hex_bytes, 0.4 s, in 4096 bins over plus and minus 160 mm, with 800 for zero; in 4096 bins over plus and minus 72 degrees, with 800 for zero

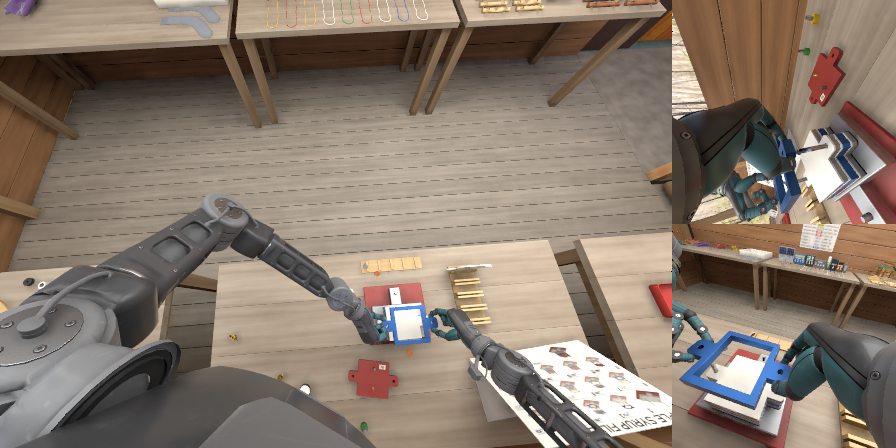R 309 819 -40, -43 90 -2, -7 0 100, 15, tips 16 26 124, 17 67 125, 6 45 63, -10 43 56. L 152 822 -52, 76 64 6, -8 0 100, 14, tips 15 -26 124, 16 -67 125, 7 -45 63, -10 -43 55. Base. Camera 995, 0 94 33, 100 0 0

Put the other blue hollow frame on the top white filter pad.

7D282084481380F7F9FFB8008008008008008008008008008008008008398198368098107F7FF8800800800800800800800800800800800800800800800
